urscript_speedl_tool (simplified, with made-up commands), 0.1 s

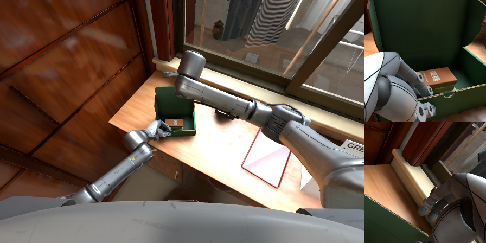R 12 543 544, 0 100 6, -3 -6 100, 41, tips 14 22 133, 26 79 136, 6 78 135, -11 78 131. L -72 771 408, 59 80 5, 3 4 -100, 0, tips 17 -44 133, 25 -56 135, 6 -56 135, -12 -56 131. Base. Head 2 58. Camera 816, 0 85 53, 100 0 0

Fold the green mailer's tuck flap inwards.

right: speedl(in_tool([-0.002, 0.007, 0.098, 0.00, 0.00, 0.00]), a=5)
right: rq_move(155)
right: set_thumb([0.000, 0.000, 0.000])
right: set_index([0.001, -0.010, 0.001])
right: set_middle([0.000, 0.000, 0.000])
right: set_ring([0.000, 0.000, 0.000])
left: speedl(in_tool([0.000, 0.000, 0.000, 0.00, 0.00, 0.00]), a=5)
left: rq_move(255)
left: set_thumb([0.000, 0.000, 0.000])
left: set_index([0.000, 0.000, 0.000])
left: set_middle([0.000, 0.000, 0.000])
left: set_ring([0.000, 0.000, 0.000])
set_base([0.000, 0.000, 0.00])
set_head([0.00, 0.00])
